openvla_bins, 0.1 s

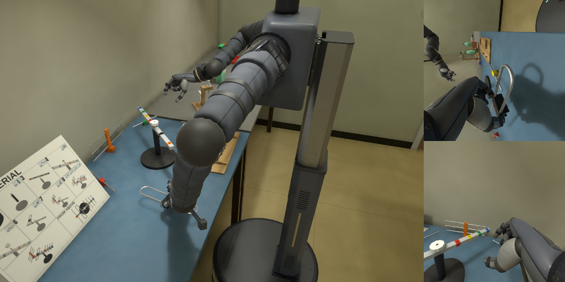R -176 -198 1313, -49 85 21, -82 -53 20, 29, tips 15 17 124, 15 77 125, 6 44 75, -10 40 66, -22 39 60. L -148 200 1039, -65 38 66, -46 49 -74, 28, tips 15 -15 124, 15 -72 125, 6 -44 71, -9 -40 63, -21 -39 57. Camera 792, 0 -84 -55

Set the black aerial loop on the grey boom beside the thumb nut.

128 128 128 128 128 128 77 128 128 128 128 128 128 128 128 128 128 128 128 128 128 128 126 117 127 128 120 123 35 128 128 128 128 128 128 128 128 127 127 128 127 128 129 128
